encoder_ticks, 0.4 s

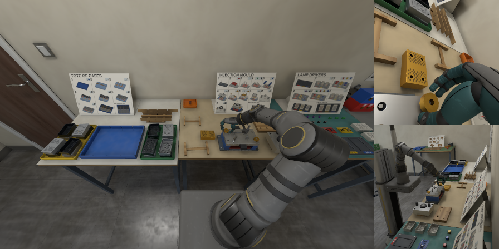R joints 54 30 37 101 26 45 -91, 494 -77 98, 0 0 -100, 63 78 0, 35, tips 12 16 104, 20 63 105, 5 63 105. Torso joints 554. Base. Head 0 48. Camera 18 158 675, 67 0 -74, 0 -100 0
2661,2395,2464,3201,2339,2561,1012,35,12,16,104,20,63,105,5,63,105,554,0,0,2048,2048,2594

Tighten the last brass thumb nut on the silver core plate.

2506,2665,2484,2778,2049,3081,644,35,12,15,104,20,63,105,6,63,105,554,0,0,2048,2049,2595
